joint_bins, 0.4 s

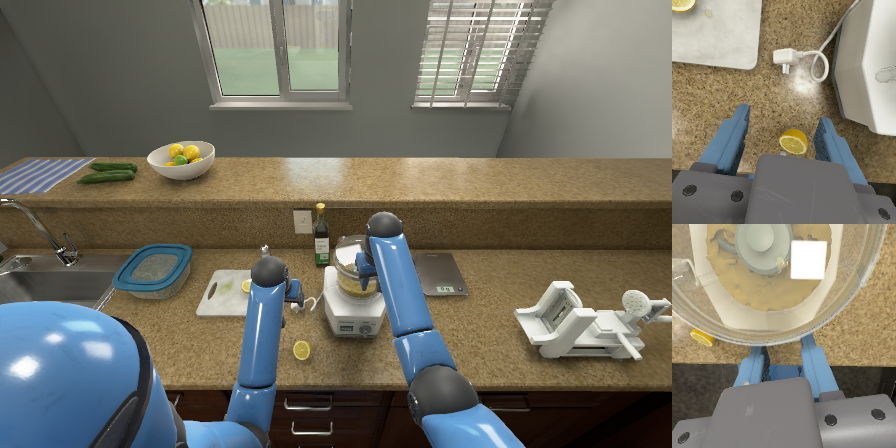R joints -36 52 61 0 -103 0, 610 164 1165, 14 10 -99, 59 -81 0, 33. L joints 20 9 118 0 -105 0, 505 373 1098, 35 13 -93, 35 -93 0, 66. Torso joints 829. Base. Head 25 38. Camera 106 36 1768, 71 33 -61, 42 -91 0

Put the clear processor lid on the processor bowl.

116 134 117 117 131 192 4 128 128 128 128 128 128 179 128 128 128 128 128 128
